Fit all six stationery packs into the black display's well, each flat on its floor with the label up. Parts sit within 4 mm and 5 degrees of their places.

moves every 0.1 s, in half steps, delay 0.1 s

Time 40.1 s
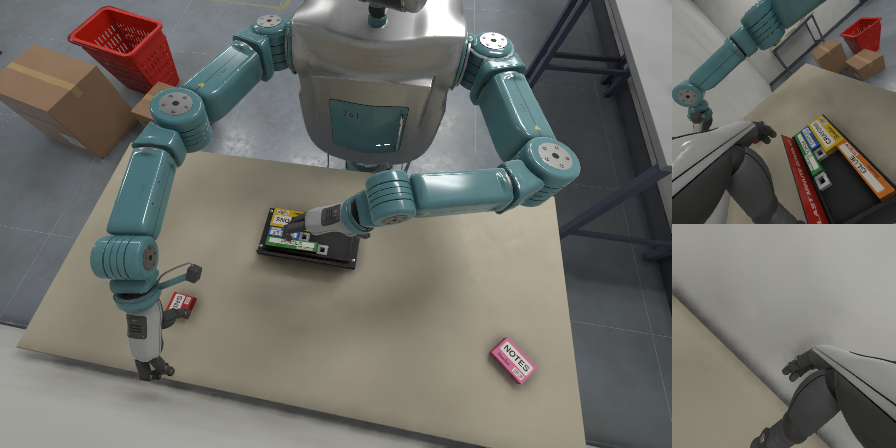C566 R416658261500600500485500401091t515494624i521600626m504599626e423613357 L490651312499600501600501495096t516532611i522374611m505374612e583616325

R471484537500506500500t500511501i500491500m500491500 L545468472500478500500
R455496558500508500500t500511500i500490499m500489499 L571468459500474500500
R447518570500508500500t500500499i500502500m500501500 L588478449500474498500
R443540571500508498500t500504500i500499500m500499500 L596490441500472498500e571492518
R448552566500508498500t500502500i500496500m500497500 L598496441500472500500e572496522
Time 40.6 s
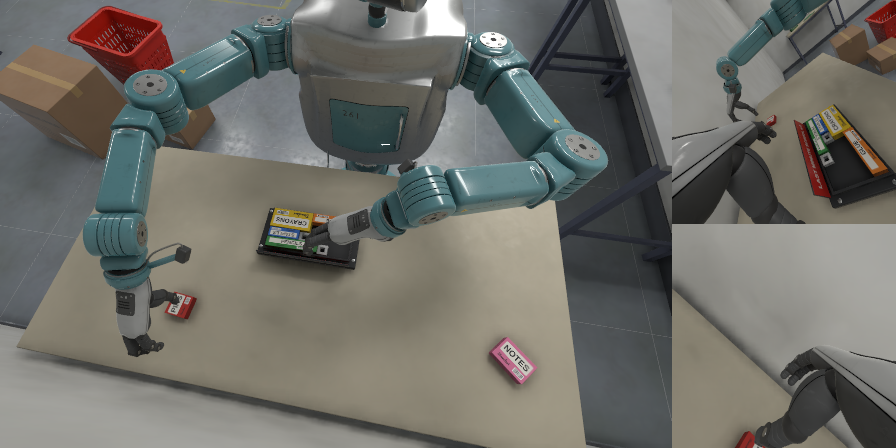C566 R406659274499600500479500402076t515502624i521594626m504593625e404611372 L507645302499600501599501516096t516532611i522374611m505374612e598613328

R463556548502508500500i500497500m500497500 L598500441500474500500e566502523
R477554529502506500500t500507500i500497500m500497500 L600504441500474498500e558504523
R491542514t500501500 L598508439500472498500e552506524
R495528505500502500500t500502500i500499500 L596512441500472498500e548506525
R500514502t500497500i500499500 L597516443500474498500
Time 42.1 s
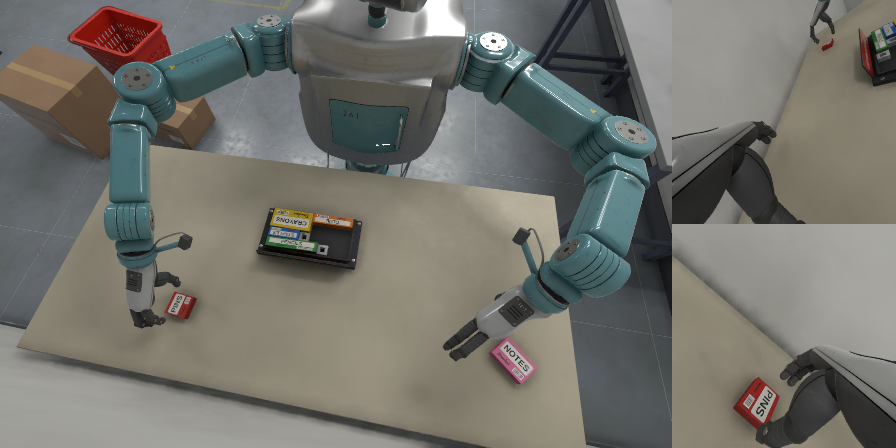C566 R399673283500600500473500404067t515506625i521588626m504588625e398615379 L562658269500600500579500561096t516532611i522374611m505374612e623621340

R500518500
R500532500
R500534500
R500528500
R500514500
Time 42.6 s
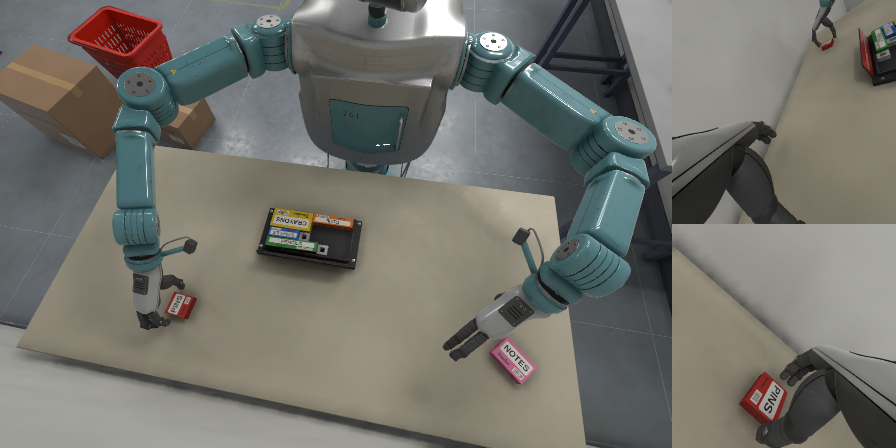C566 R399680283500600500474500404067t515506625i521588626m504588625e398618378 L562658269500600500579500561096t516532611i522374611m505374612e623621340

hold
hold
R500502500t500502500m500497500
Rt500507500i500494500m500492500
R500502500t500511500i500490500m500488500
Rt500511500i500490500m500488500
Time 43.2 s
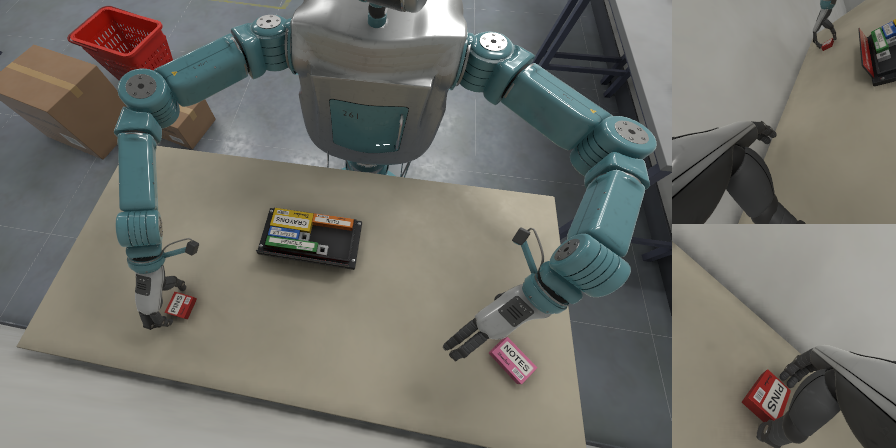C566 R399681283500600500473500404055t515512625i521583626m504581625e398619378 L562658269500600500579500561096t516532611i522374611m505374612e622621340

Rt500504500i500491500m500495500
Rt500497500m500500499
Rt500502499i500499499m500498499
Rt500508499i500498499m500497499
R500494500t501513499i500496499m500496500
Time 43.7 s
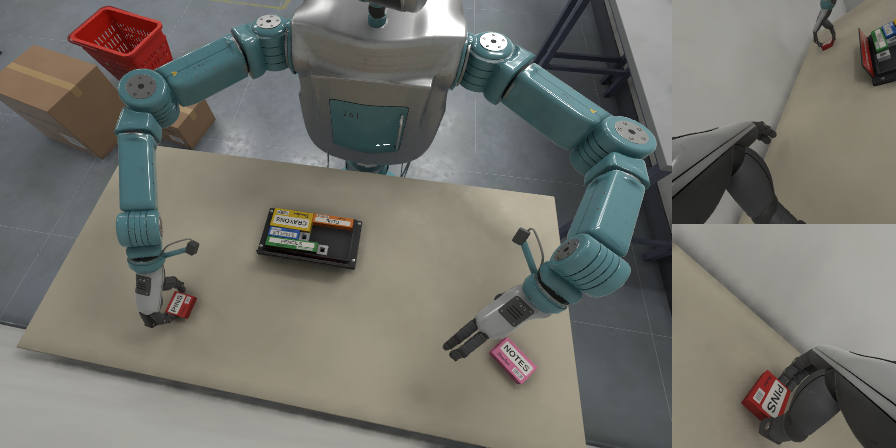C566 R399681283500600500473500404048t515514624i521577625m504577625e398619378 L562658269500600500579500561096t516532611i522374611m505374612e622621340

R500484500t501511499e500486500
R500468500t500511498i500493499m500494499 Le500492500
R502460500t500510499
R500470502
hold
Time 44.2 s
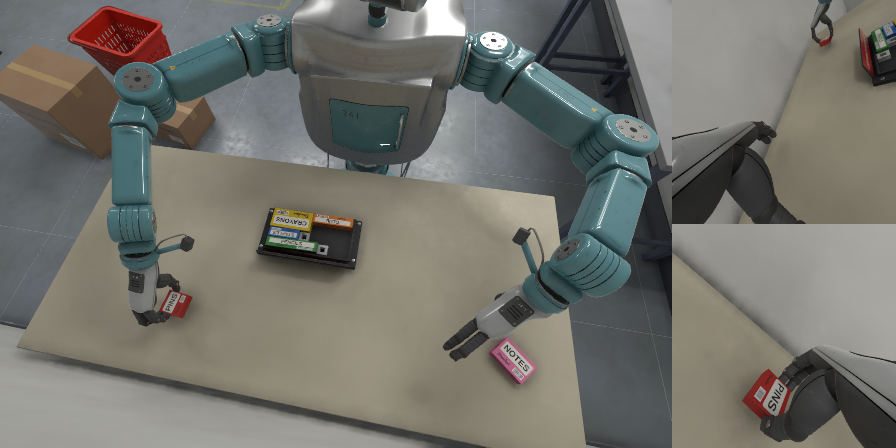C566 R399674283500600500473500404046t515515624i521576625m504576625e398615379 L562658269500600499579500561096t516532611i522374611m505374612e623620340

hold
hold
R509480502500484500500 L516490491t500497502i499503502m500503502
R518462507500470500500 L537486480t500491506i499508507m500508507
R536454517502464500500 L557500468t500488508i500512509m500512509
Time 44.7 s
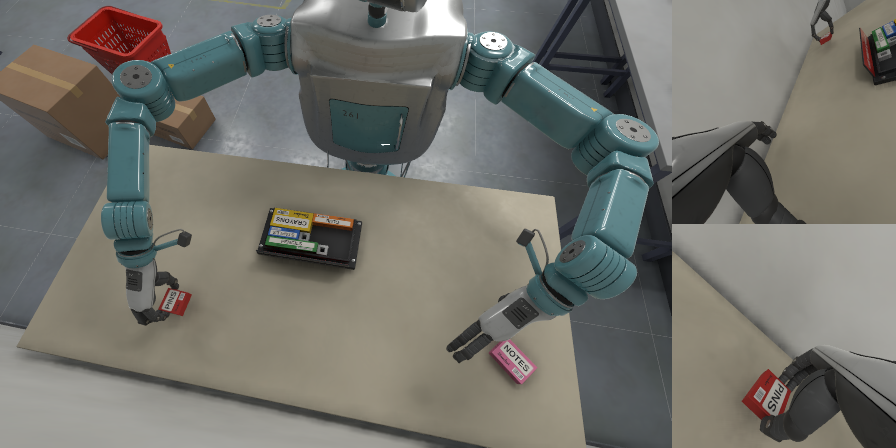C566 R401670284500600500484500401046t515515625i521576625m504576625e397614380 L566656266500600500579500561096t515530613i521377613m505377614e622619340

R554456526502462500500 L570522461i500513508m500512508
R568462531502462500500 L572544461t500494503i500514508m500513507
R572470534502462498500 L563554467t500497501i500512506m500512505
R577476535502462498500 L544554477t500497501i500512504m500511503
R577482535502464498500e495488513 L526548487t500495503i500512502m500511501
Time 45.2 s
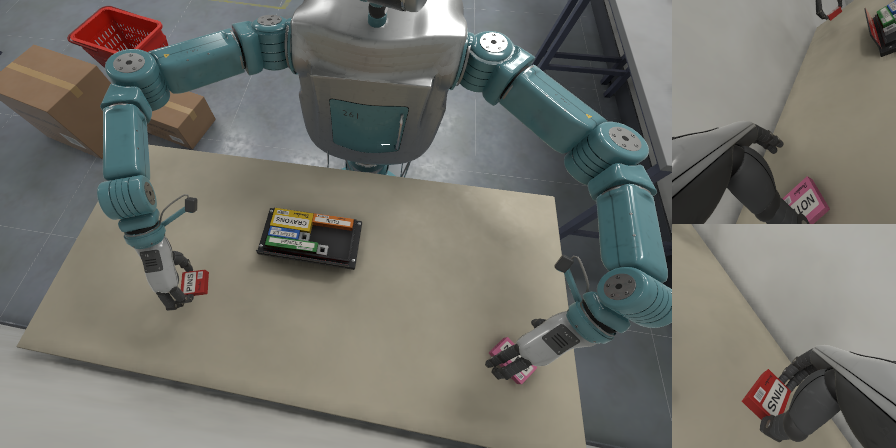C566 R419660292500600501519501402046t515515625i521576625m504576625e394612385 L582667258500600500579500561096t515518619i521397625m505396625e621624339

R577486535502464498500 L511536494t500493504i500509501m499512501
R577490537502462500500 L504526497t500492504i500510500m499512500
R579492537502462500500 L500514500t500489503i500504500m500505500
R579494535502462498500 Lt500489502i500504500m500505500
R579496535502464498500 Lt500490501i500503500
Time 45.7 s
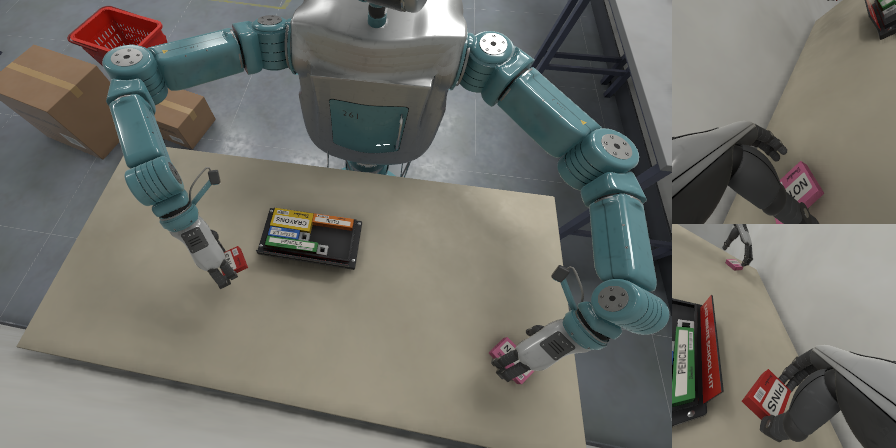C566 R440658302500600502552502414046t515515625i521576625m504576625e394611385 L584673257500600500579500561081t515505625i521409626m504409625e620627338

R579500537502464498500 Lt500489500
R579500537502462498500 Lt500498500
R577504537502462498500e512498481
R577506535502464498500e516500476 Lt500498500
R579508535502464498500e517502474 Lt500498500
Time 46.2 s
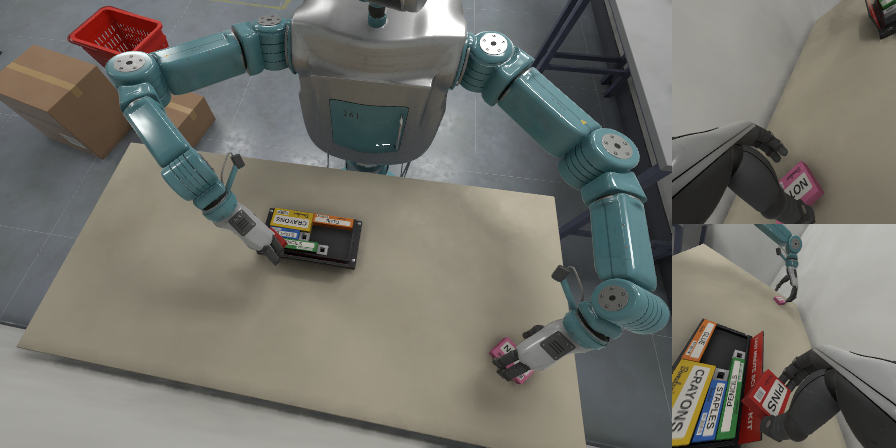C566 R461658312500600503578501437046t515515625i521576625m504576625e397611381 L584673257500600500579500561072t515499625i521412625m504412626e620627338

R579514535502462498500e522504469
R577518535502462498500 Lt500498500
R572524534502464498500
R563530530502464498500 Lt500501500
R545532521502462498500 Lt500498500i500503500m500502500
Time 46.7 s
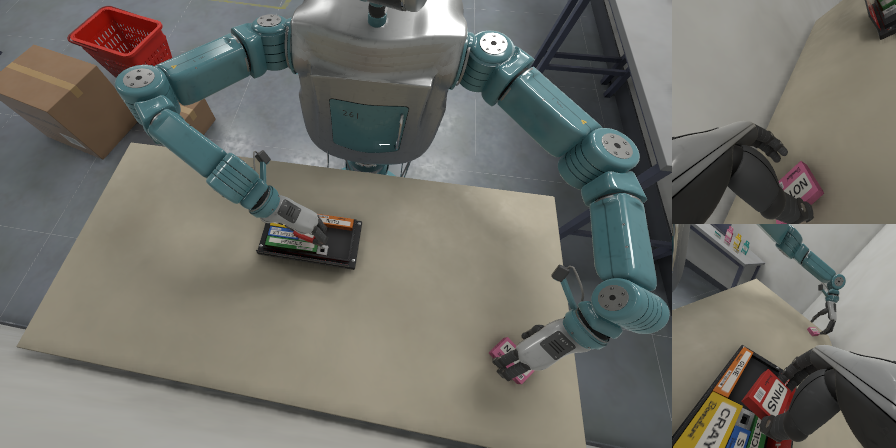C566 R480664321501600504594501467046t515515625i521576625m504576625e403614372 L584673257500600500579500561069t515496625i521412625m504412626e620627338

R527532513500466498500 Lt500500499i500501500m500501500
R511528506500478498500
R502520502 Lt500495500i500503500m500502500
R500510500 Lt500499500i500499500m500499500
R500504500
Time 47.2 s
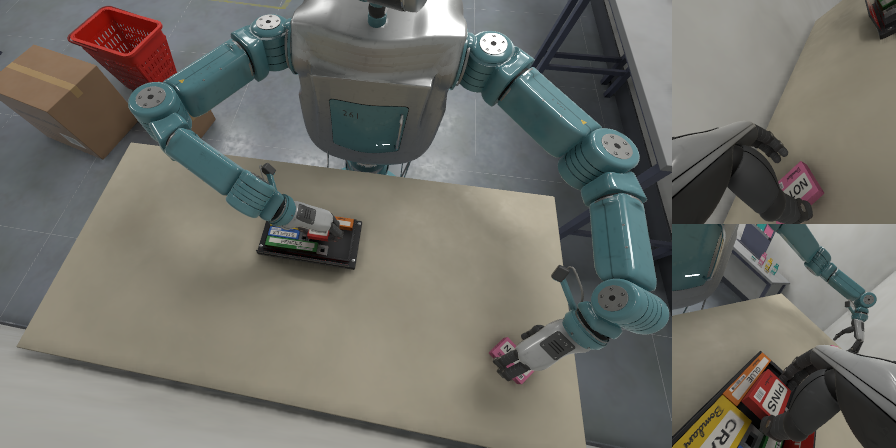C566 R484670323501600505599500484046t515515625i521576625m504576625e406619369 L584673257500600500579500561064t516493624i521415626m504413626e620627338

hold
hold
hold
R500508500 L500506500
R500516498 L500514498
R499514496502500502500 L500520498
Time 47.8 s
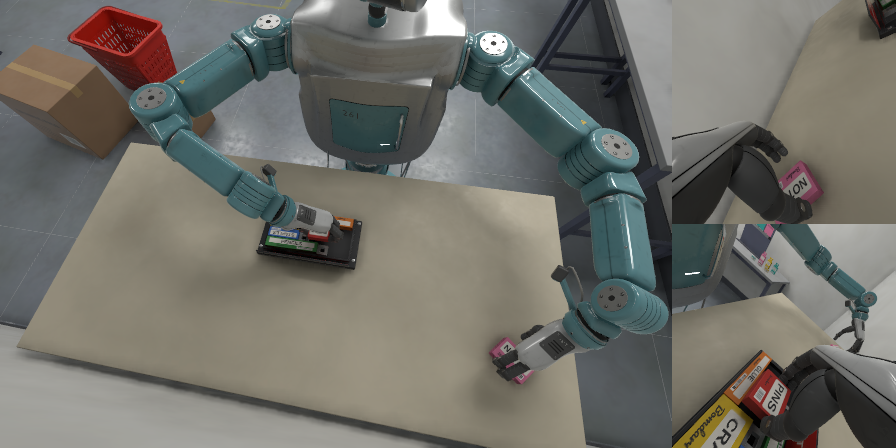C566 R484672323501600505599500484046t515515625i521576625m504576625e406620369 L584674257500600500579500561066t515494624i521412626m504412626e620628338

R499506494 L500522500
R499504496 L500522502
R500506498498502500500 L500518500
R501504504492502502500 L500514500
R502502508486500501500e486488513 L500510500
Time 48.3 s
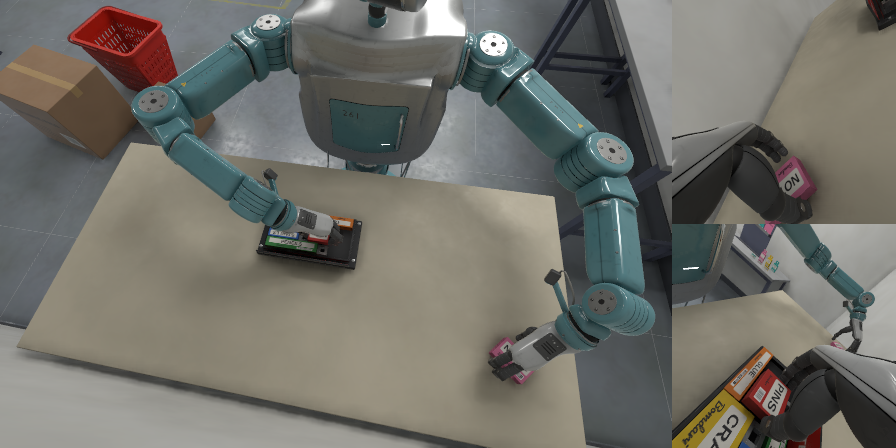C566 R484674322500600503598501483046t515515625i521576625m504576625e406621369 L584679256500600500579500561066t515494624i521412626m504412626e620630338

R502504508 L500506500
R501508504
R496512499
R494514499
hold
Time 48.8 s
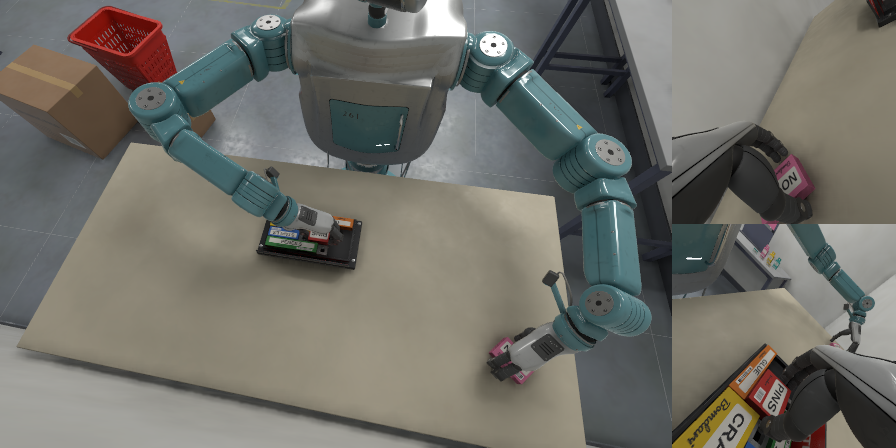C566 R483676323500600499599500483046t515515625i521576625m504576625e405620370 L584680256500600500579500561066t515494624i521412626m504412626e620630338

hold
hold
R500502500t500506499i500497500m500497499 Lt500494500i500505500m500506500
Rt499500500i500500501m500499500 L500502500t500488500i500511500m500511500
Rt500499500i500501500m500501500 Lt500488500i500511500m500512500e502492502
Rt500498500i500502500m500502500 Lt500498500i500501500m500501500
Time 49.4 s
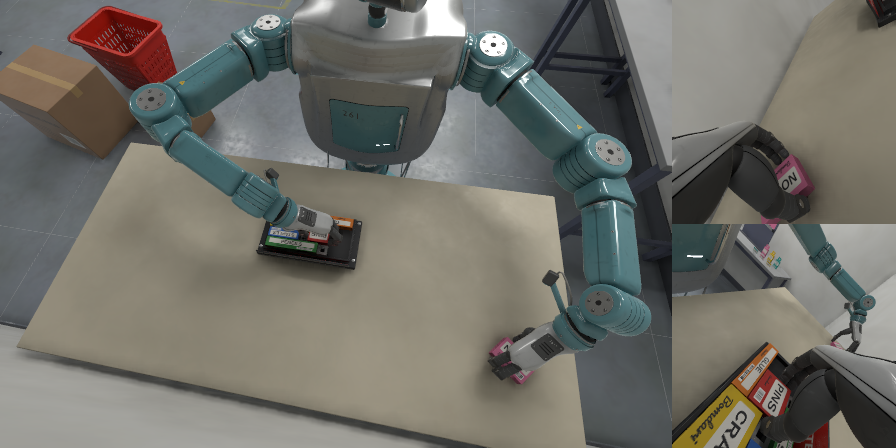C566 R483676323500600499599500483048t515514624i521577626m504577625e405621370 L583681257500600500579500561049t516485624i521421626m504421626e620630338

R500490500t500498500i500502499m500502500 Lt500495499i500502499m500501499
R500474500t500497500i500503500m500503500 Lt500491499i500505499m500502499
R500450500t500493500i500508500m500509500 Lt500490499i500507499m500504499
R500436500t500494500 L500498500t500490499i500507499m500505499
R500454500 L500492500
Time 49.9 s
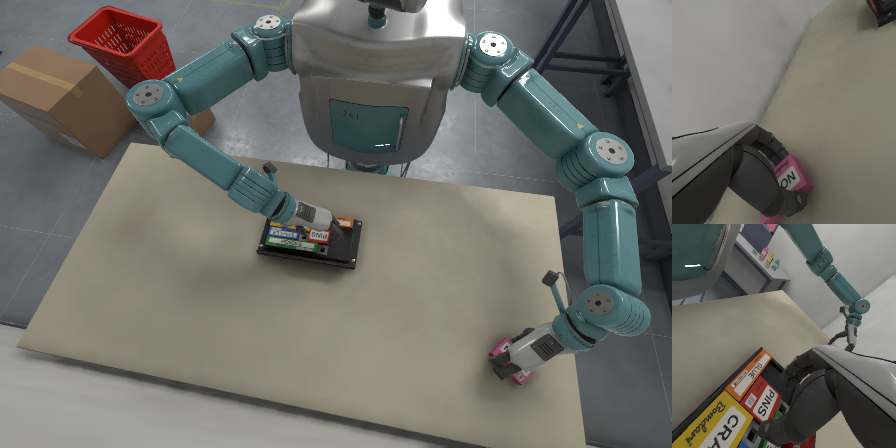C566 R483667323500600499599500483062t515508625i521585626m504585625e405617370 L584680257500600500579500561046t515483624i521422625m504421625e620629338

L500484500t501490499i500507500
L500470500
R500500500 L500462500
L500472500
L500488500
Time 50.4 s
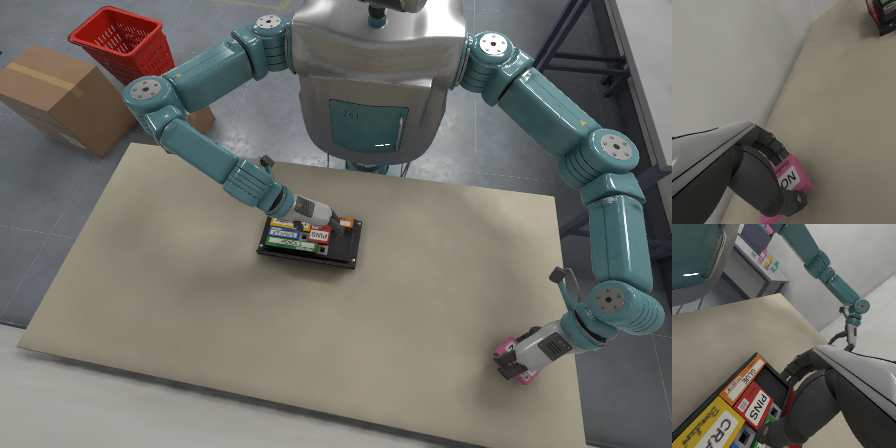C566 R483665323500600499599500483065t515506625i521586625m504587625e405616370 L584674256500600499579500561046t515483624i521422626m504422625e620627338

hold
hold
R491478508 L493486506500484500500
R481458518e486474519 L484472511500468500500
R462452534 L470466521500462500500
R445456548 L459470527500460500500
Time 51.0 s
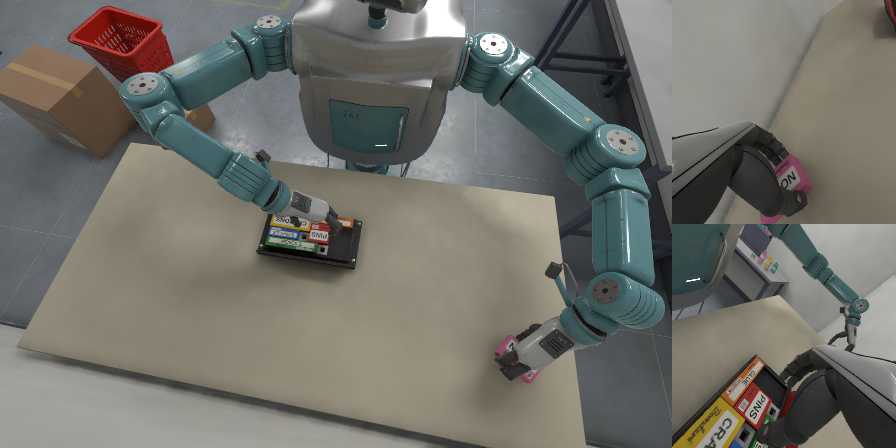C566 R481659325500600499599500483065t515506625i521586625m504587625e401613375 L581670258500600500569500572046t515483624i521422626m504422625e625624341

R432468557 L447474531500460502500
R429476562 L444476536500462502500
R427486564 L443480538502462500500
R427494564502500502500 L440484537502460500500
R427506562 L438486537500460502500
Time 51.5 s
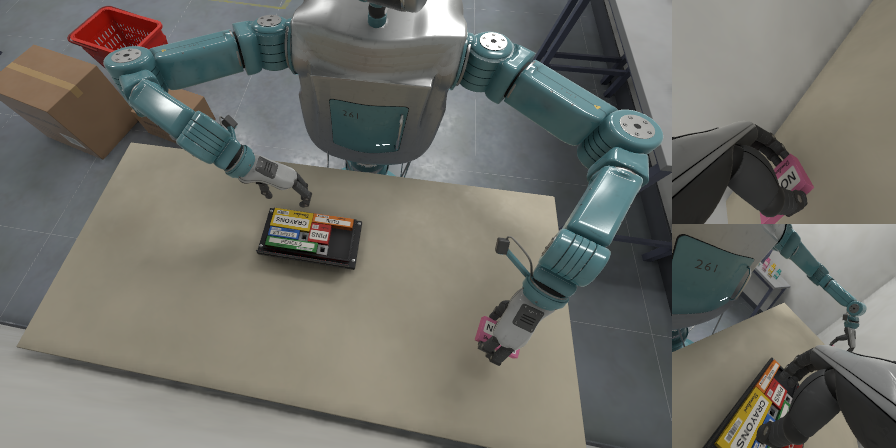C566 R462653341500600498599500483065t515506625i521586625m504587625e388614396 L567664267501600500540500592046t515483624i521422626m504422625e626620342

R430514559 L440488537500462502500e473482479
R446524548502500500500e482508573 L443490538502462500500
R465530530e491508547 L441490539500462500500
R484520513 L438492537500460500500
R495510505 L440496537502460500500
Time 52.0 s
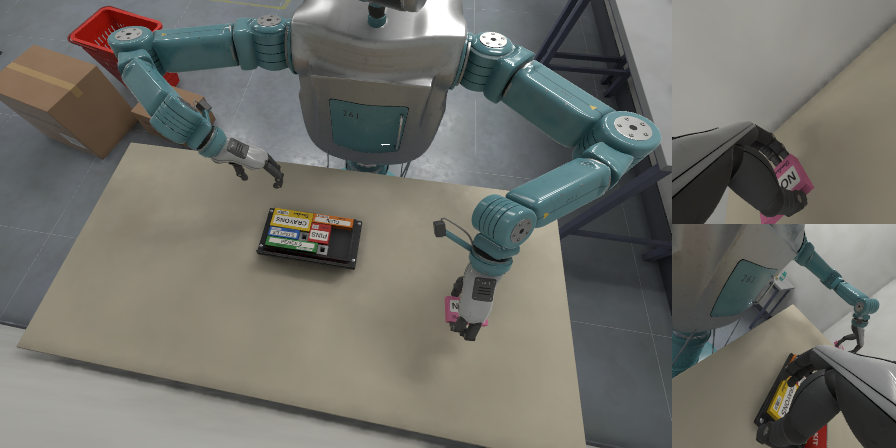C566 R448658353500600499598500483065t515506625i521586625m504587625e384617413 L551661278500600500505500600046t515483624i521422626m504422625e616616336

L438492537500462500500
L439494539500462500500
L439496539500462500500
L441496539502462500500e418486476
L441498539502462500500e417472482
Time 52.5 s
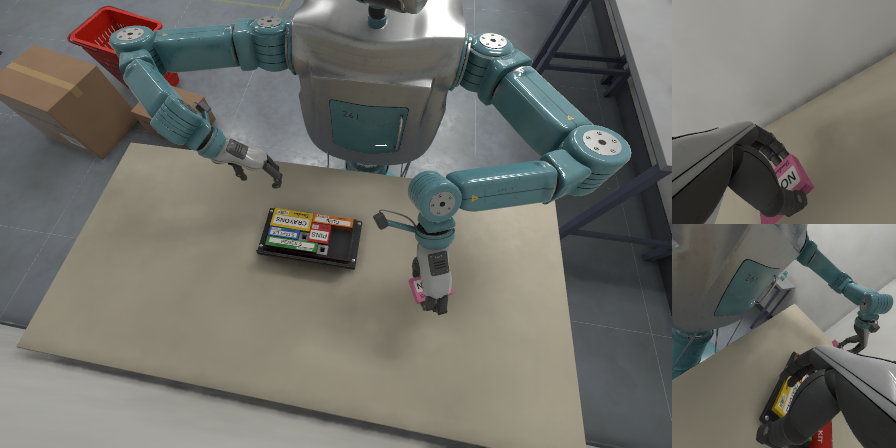C566 R448658354500600500599500483065t515506625i521586625m504587625e384617413 L535659288500600500470500595046t515483624i521422626m504422625e597613328

L439498539500462500500e414460489
L438502537500462500500e407460495
L440502537500462500500e409458502
L441504539500462500500e408462509
L441504539500462500500e405466515
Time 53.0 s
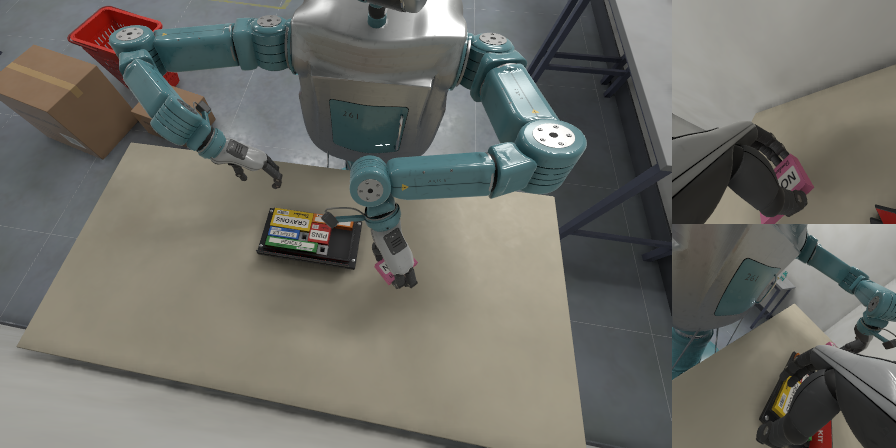C566 R448658354500600500599500483065t515506625i521586625m504587625e384617413 L519660298501600501438500579046t515483624i521422626m504422625e572603327

L441506539502462500500e404476520
L440508537500462500500e408494521
L440514537500462500500e418524517
L444518536500462500500e422540516
L452522532500462500500
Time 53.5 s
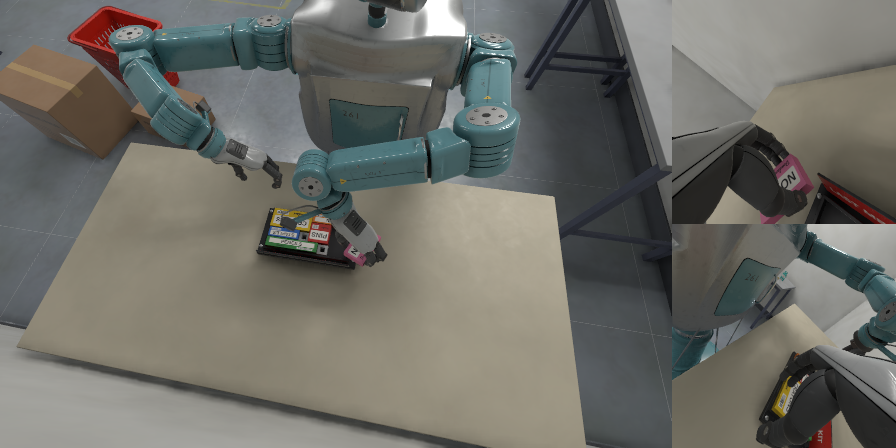C566 R448658354500600500599500483065t515506625i521586625m504587625e384617413 L503662309501600501415500552046t515483624i521422626m504422625e549604332

L460524525500462500500e437528523
L475526515500462500500e450516523
L487526509500464500500e463512518
L495520503500478500500
L498514500
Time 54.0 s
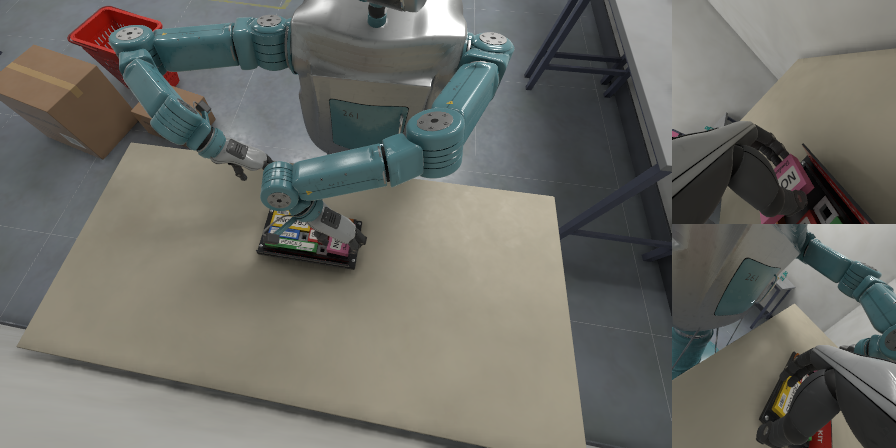C566 R448658354500600500599500483065t515506625i521586625m504587625e384617413 L495669314501600501402500520046t515483624i521422626m504422625e537610337

L500508500
hold
hold
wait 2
L502504500
L502508502500498500500
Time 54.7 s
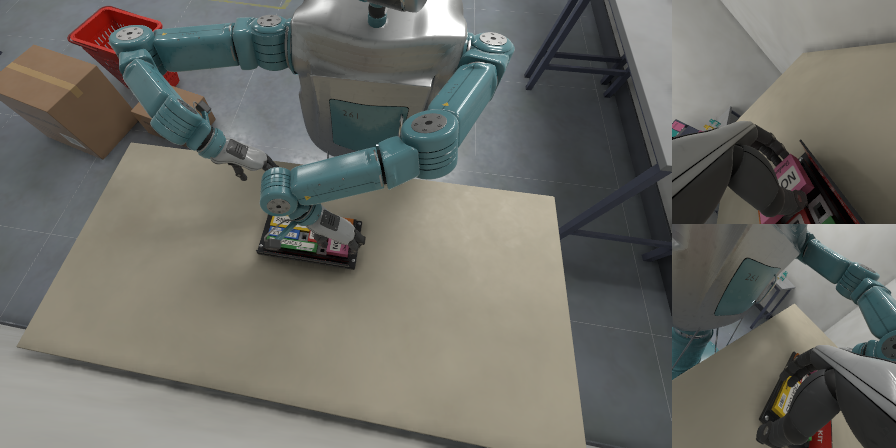C566 R448658354500600500599500483065t515506625i521586625m504587625e384617413 L495670314501600501402500520046t515483624i521422626m504422625e537610337

L500512502
L500512500500500498500
L498508502499500496500
L499506504499500494500
L499508504
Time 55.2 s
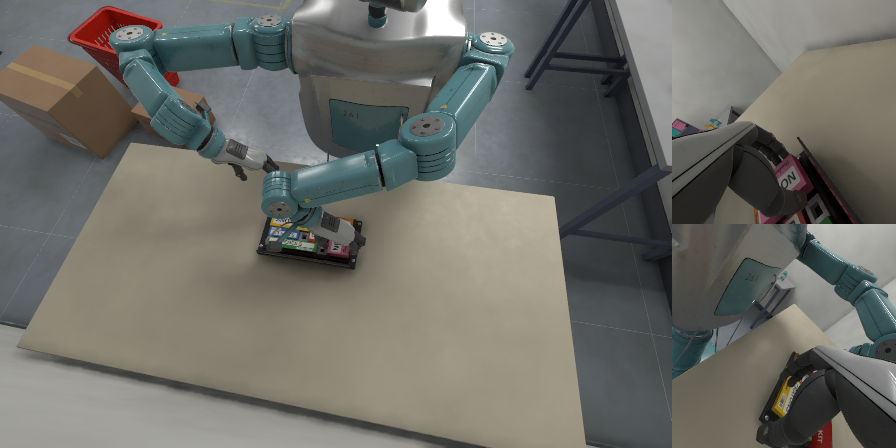C566 R448658354500600500599500483065t515506625i521586625m504587625e384617413 L495673314503600501402502519046t515483624i521422626m504422625e536612338

L500510502
L498506500
L494502501
L494504501
L498506500
